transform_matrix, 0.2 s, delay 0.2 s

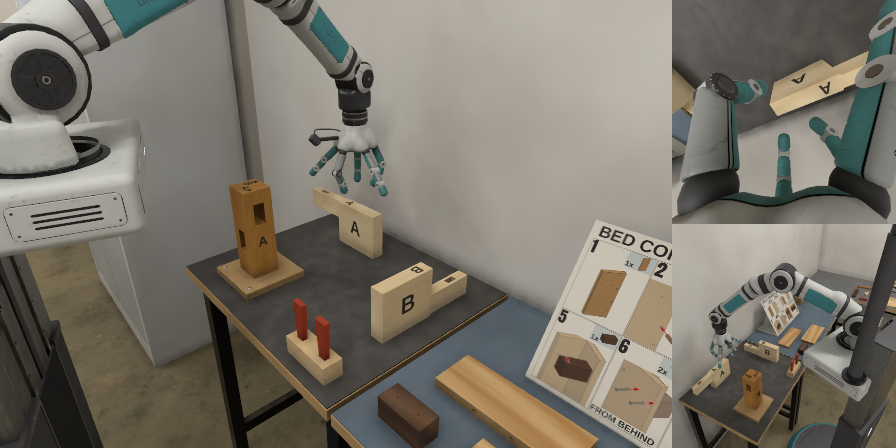R 621 337 1007, 0 -1 -100, 88 47 -1, 71, tips 0 -44 147, 113 -37 129, 25 35 147, -25 35 147, -113 -37 129. Base. Camera 220 -682 1434, 29 85 -44, 94 -34 -4
matrix: -0.471 0.882 -0.005 0.621 0.882 0.471 -0.008 0.337 -0.005 -0.008 -1.000 1.007; gripper: 0.071; thumb: 0.000 -0.044 0.147; index: 0.113 -0.037 0.129; middle: 0.025 0.035 0.147; ring: -0.025 0.035 0.147; little: -0.113 -0.037 0.129
base: 0.000 0.000 0.000

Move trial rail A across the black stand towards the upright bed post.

matrix: -0.335 0.942 0.001 0.638 0.942 0.335 -0.001 0.395 -0.001 0.000 -1.000 0.972; gripper: 0.072; index: 0.113 -0.037 0.130; middle: 0.026 0.036 0.147; ring: -0.026 0.036 0.147; little: -0.113 -0.037 0.130
